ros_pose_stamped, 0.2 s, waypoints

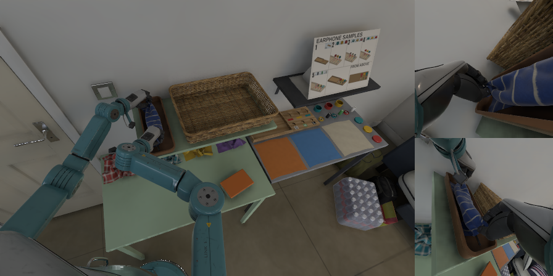R 578 87 384, 35 -6 -94, 92 -15 35, 0, tips 15 45 122, 21 57 125, 4 53 124. L 770 214 384, 54 -7 -84, -79 30 -53, 0, tips 17 -43 123, 22 -59 125, 4 -57 125. Base. Camera 153 -185 1095, 57 9 -81, 24 -97 6
right_pose: {position: {x: 0.5784, y: 0.0874, z: 0.3844}, orientation: {x: 0.748, y: 0.639, z: 0.115, w: 0.136}}
right_gripper: {position: 0.0000}
right_thumb: {thumb_x: 0.0154, thumb_y: 0.0450, thumb_z: 0.1218}
right_index: {index_x: 0.0207, index_y: 0.0568, index_z: 0.1253}
right_middle: {middle_x: 0.0041, middle_y: 0.0528, middle_z: 0.1237}
left_pose: {position: {x: 0.7701, y: 0.2138, z: 0.3839}, orientation: {x: -0.558, y: 0.780, z: -0.194, w: 0.208}}
left_gripper: {position: 0.0000}
left_thumb: {thumb_x: 0.0172, thumb_y: -0.0432, thumb_z: 0.1227}
left_index: {index_x: 0.0215, index_y: -0.0588, index_z: 0.1251}
left_middle: {middle_x: 0.0045, middle_y: -0.0575, middle_z: 0.1249}
base: {forward: 0.0000, left: 0.0000, turn_left: 0.000}

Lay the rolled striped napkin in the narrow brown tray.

right_pose: {position: {x: 0.5817, y: 0.0808, z: 0.3764}, orientation: {x: 0.749, y: 0.638, z: 0.114, w: 0.137}}
right_gripper: {position: 0.0003}
right_thumb: {thumb_x: 0.0176, thumb_y: 0.0606, thumb_z: 0.1148}
right_index: {index_x: 0.0198, index_y: 0.0417, index_z: 0.1191}
right_middle: {middle_x: 0.0049, middle_y: 0.0503, middle_z: 0.1219}
left_pose: {position: {x: 0.7720, y: 0.2052, z: 0.3769}, orientation: {x: -0.556, y: 0.782, z: -0.193, w: 0.204}}
left_thumb: {thumb_x: 0.0174, thumb_y: -0.0610, thumb_z: 0.1147}
left_index: {index_x: 0.0203, index_y: -0.0439, index_z: 0.1191}
left_middle: {middle_x: 0.0047, middle_y: -0.0509, middle_z: 0.1218}
base: {forward: 0.0001, left: -0.0003, turn_left: 0.000}
